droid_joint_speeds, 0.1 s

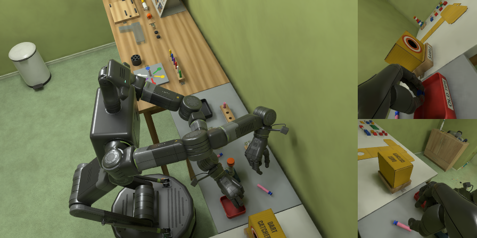R joints 111 4 -125 40 -81 113 -12, 612 -227 165, 23 -25 -94, -72 -69 0, 15, tips 15 26 124, 15 68 125, 7 43 74, -10 40 66, -21 39 59. L joints 74 -14 -87 69 25 -44 37, 493 -307 39, 36 -20 -91, -44 83 -35, 4, tips 16 -36 124, 24 -56 125, 6 -53 125, -10 -43 56, -22 -42 51. Torso joints 230. Base. Camera 416 -1013 1466, -8 64 -76, 99 -3 -14

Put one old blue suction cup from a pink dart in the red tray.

[0.00, 0.00, 0.00, 0.00, 0.00, 0.00, 0.00, 0.84, 0.000, 0.000, 0.000, 0.000, 0.000, 0.000, 0.000, 0.000, 0.000, 0.000, 0.000, 0.000, 0.000, 0.000, 0.000, -0.08, -0.03, -0.02, -0.07, -0.08, 0.05, 0.02, 1.00, 0.000, 0.034, 0.010, 0.005, -0.029, 0.015, 0.000, -0.013, 0.002, 0.000, 0.000, 0.000, 0.000, 0.000, 0.000, 0.000, 0.000, 0.000, 0.00]
